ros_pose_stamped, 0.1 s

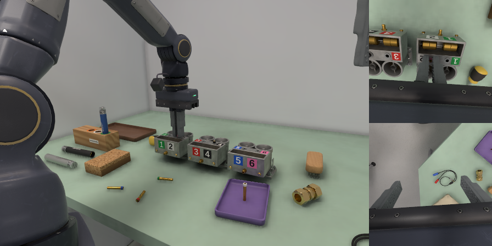R 439 -44 288, 0 0 -100, 0 100 0, 110. L 368 477 82, 0 0 -100, -65 76 0, 6. Camera 212 -166 294, 25 93 -27, 96 -27 -4
right_pose: {position: {x: 0.4392, y: -0.0443, z: 0.2876}, orientation: {x: 0.000, y: -1.000, z: 0.001, w: 0.001}}
right_gripper: {position: 0.1100}
left_pose: {position: {x: 0.3685, y: 0.4772, z: 0.0822}, orientation: {x: 0.348, y: -0.937, z: 0.001, w: 0.000}}
left_gripper: {position: 0.0059}

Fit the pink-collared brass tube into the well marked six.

right_pose: {position: {x: 0.4393, y: -0.0442, z: 0.2875}, orientation: {x: 0.000, y: -1.000, z: 0.000, w: 0.001}}
left_pose: {position: {x: 0.3683, y: 0.4773, z: 0.0938}, orientation: {x: 0.348, y: -0.937, z: 0.001, w: 0.000}}
left_gripper: {position: 0.0000}
